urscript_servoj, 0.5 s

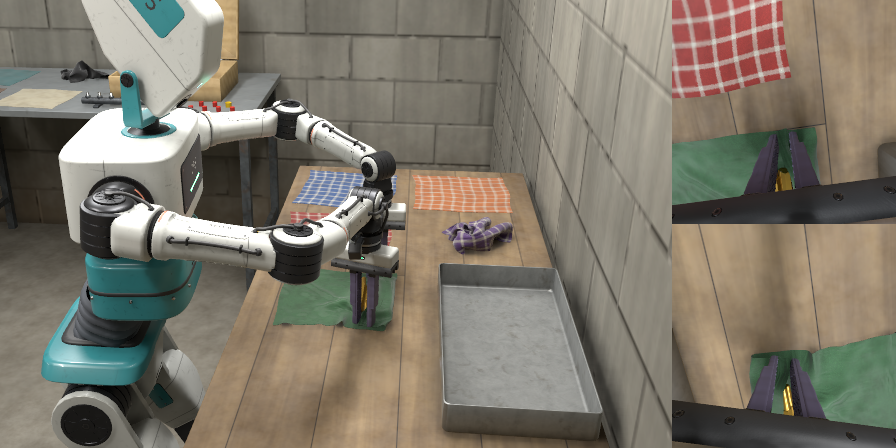R joints 84 10 -92 79 84 -86 3, 478 0 16, 0 0 -100, -92 40 0, 20. L joints 86 39 -95 88 87 -83 -46, 510 209 16, 0 0 -100, 100 -10 0, 18. Torso joints 330. Base. Camera 432 -1441 876, -1 91 -41, 100 1 0
servoj([1.4580, 0.1719, -1.6081, 1.3863, 1.4720, -1.4923, 0.0563]) # right
rq_move(215) # right
servoj([1.4944, 0.6854, -1.6496, 1.5397, 1.5193, -1.4436, -0.8072]) # left
rq_move(219) # left
set_torso([0.330])
set_base([0.000, 0.000, 0.0000])

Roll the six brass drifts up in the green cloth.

servoj([1.4561, 0.1721, -1.6077, 1.4158, 1.4678, -1.4946, 0.0859]) # right
rq_move(229) # right
servoj([1.4933, 0.7049, -1.6494, 1.5787, 1.5132, -1.4434, -0.7878]) # left
rq_move(225) # left
set_base([0.000, 0.000, 0.0001])
